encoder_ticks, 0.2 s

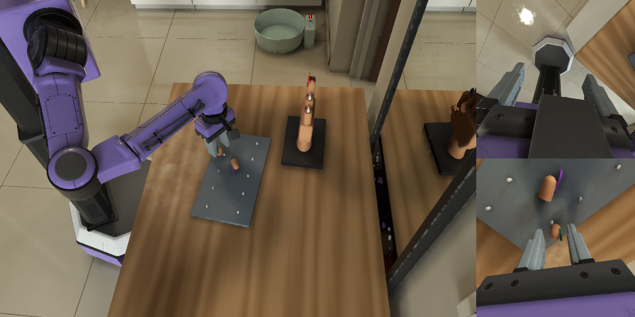R joints 139 112 34 125 34 113 53, 349 -428 880, 0 0 -100, -93 -36 0, 36. L joints 152 14 58 90 1 -104 88, 423 26 1209, 0 0 -100, 0 -100 0, 94. Torso joints 755. Base. Camera 179 -1066 1716, 19 56 -81, 91 -40 -6
3632,3323,2438,3470,2438,3338,2646,36,3773,2212,2709,3074,2062,864,3051,94,755,0,0,2048

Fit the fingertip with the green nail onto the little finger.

3635,3327,2418,3464,2436,3317,2654,36,3773,2212,2709,3074,2062,864,3051,94,755,0,0,2048
